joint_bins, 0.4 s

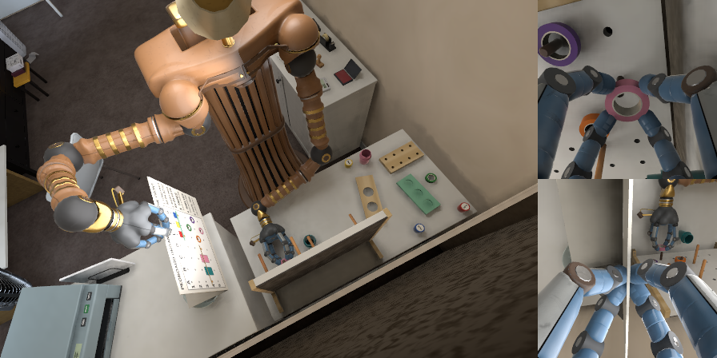R joints 96 104 -60 111 127 -105 -14, 440 -496 1351, 1 21 -98, 75 65 15, 3, tips 0 -11 178, 12 0 178, 1 12 178, -11 -1 178. L joints -2 31 -92 80 -62 -85 133, 625 -226 847, 100 -6 3, -1 -54 -84, 44, tips 0 31 179, 31 0 179, 0 -33 178, -32 0 178. Torso joints 354. Base. Camera 854 -187 2141, -43 7 -90, 48 86 -17

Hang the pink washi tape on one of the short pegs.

128 128 128 128 128 128 128 0 128 128 128 128 128 128 128 128 128 128 128 128 125 133 135 123 132 135 128 38 128 128 128 128 128 128 128 128 128 128 128 128 128 128 128 128
